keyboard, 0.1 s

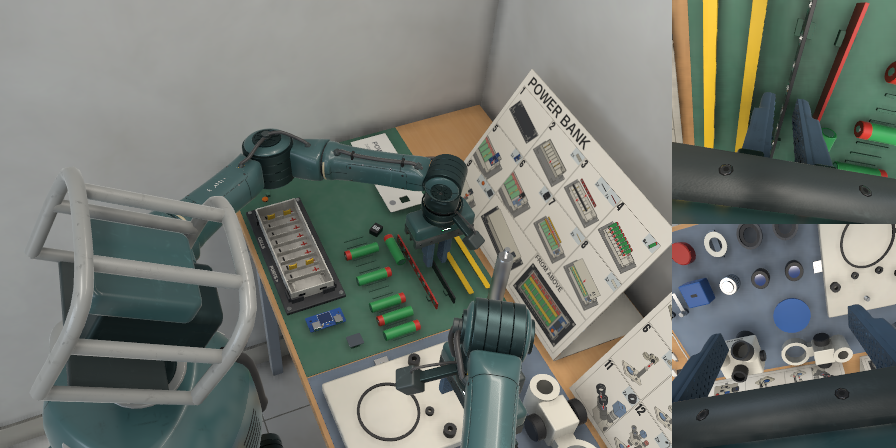R 154 855 415, 0 100 0, -36 0 93, 110. L 170 1095 863, 1 100 1, -93 1 -36, 18. Base. Camera 1125, -1 76 65, 100 1 0

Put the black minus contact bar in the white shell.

L> f1
